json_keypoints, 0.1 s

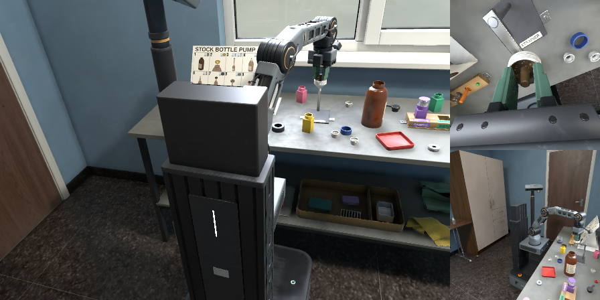R 546 -165 196, 0 -1 -100, -32 -95 1, 25. Base. Camera -761 -269 682, 78 32 -54, 34 -94 -7
{"arm": {"points": [546.5, -164.3, 315.8, 553.7, -143.9, 195.7, 539.3, -186.2, 196.0]}, "base": [0.0, 0.0, 0.000]}

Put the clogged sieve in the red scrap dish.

{"arm": {"points": [546.5, -164.4, 315.8, 549.7, -155.5, 195.8, 543.2, -174.7, 195.9]}}
